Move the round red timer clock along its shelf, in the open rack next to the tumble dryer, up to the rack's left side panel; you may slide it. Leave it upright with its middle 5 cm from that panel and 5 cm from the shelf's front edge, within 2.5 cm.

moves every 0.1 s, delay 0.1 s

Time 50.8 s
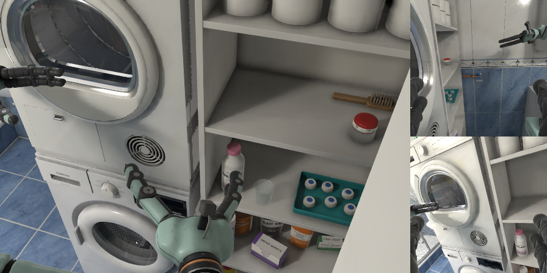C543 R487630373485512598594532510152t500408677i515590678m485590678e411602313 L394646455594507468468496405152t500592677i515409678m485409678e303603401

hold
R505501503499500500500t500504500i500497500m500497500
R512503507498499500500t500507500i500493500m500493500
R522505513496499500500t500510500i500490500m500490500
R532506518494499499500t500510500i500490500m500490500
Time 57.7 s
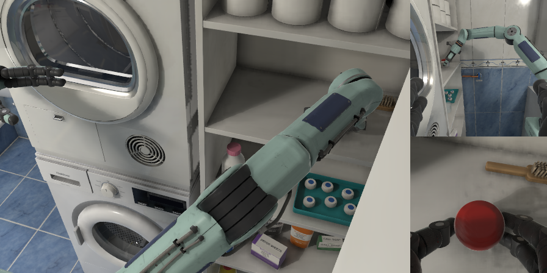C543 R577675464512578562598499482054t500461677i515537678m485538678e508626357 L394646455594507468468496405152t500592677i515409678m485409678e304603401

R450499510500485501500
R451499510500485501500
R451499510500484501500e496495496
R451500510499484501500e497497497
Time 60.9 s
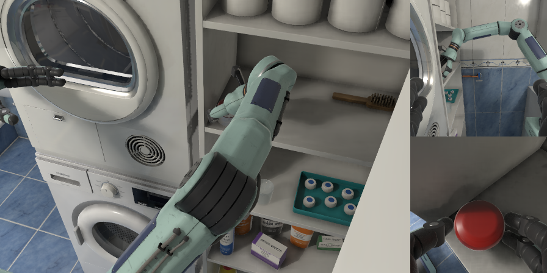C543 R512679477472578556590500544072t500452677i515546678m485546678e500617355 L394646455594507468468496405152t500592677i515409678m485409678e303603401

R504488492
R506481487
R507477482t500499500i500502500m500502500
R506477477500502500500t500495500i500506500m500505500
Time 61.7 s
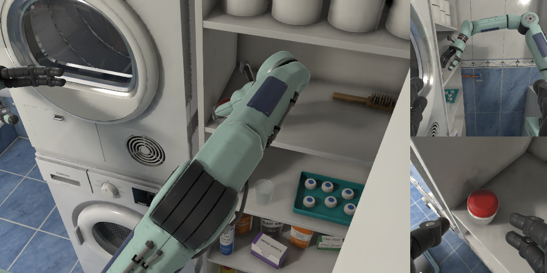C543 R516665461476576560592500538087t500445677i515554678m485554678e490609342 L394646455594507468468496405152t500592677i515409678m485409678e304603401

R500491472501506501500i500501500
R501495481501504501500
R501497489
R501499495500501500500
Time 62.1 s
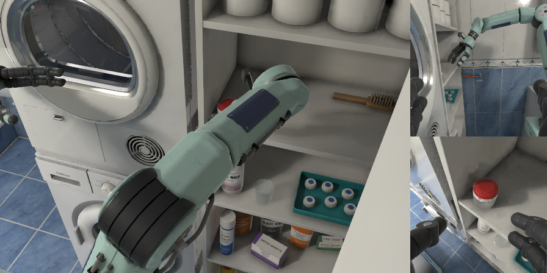C543 R517661449481574564596500528092t500442677i515556678m485556678e477602333 L394646455594507468468496405152t500592677i515409678m485409678e304603401

hold
hold
hold
hold
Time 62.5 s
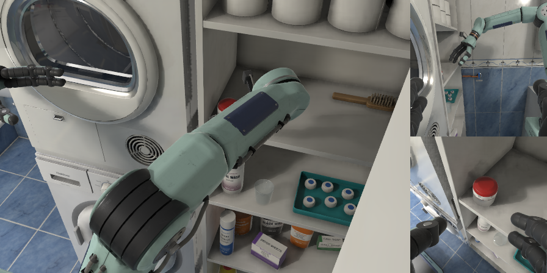C543 R517660448482574565596500528092t500442677i515556678m485556678e476602332 L394646455594507468468496405152t500592677i515409678m485409678e303603401

hold
hold
hold
hold
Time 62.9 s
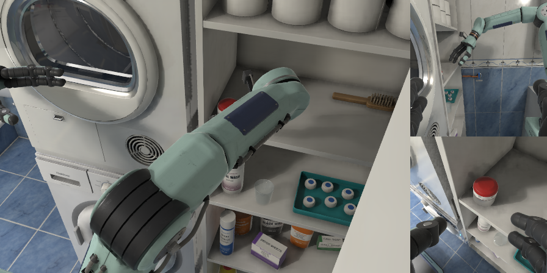C543 R517660448482574565596500528092t500442677i515556678m485556678e476602332 L394646455594507468468496405152t500592677i515409678m485409678e303603401

hold
hold
hold
hold
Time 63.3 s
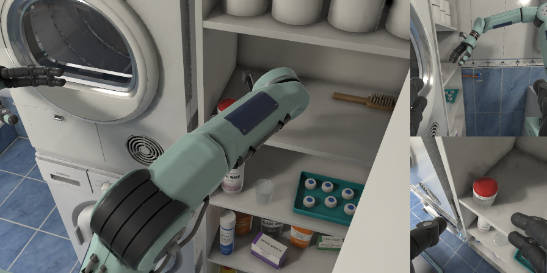C543 R517660448482574565596500528092t500442677i515556678m485556678e476602332 L394646455594507468468496405152t500592677i515409678m485409678e303603401

done
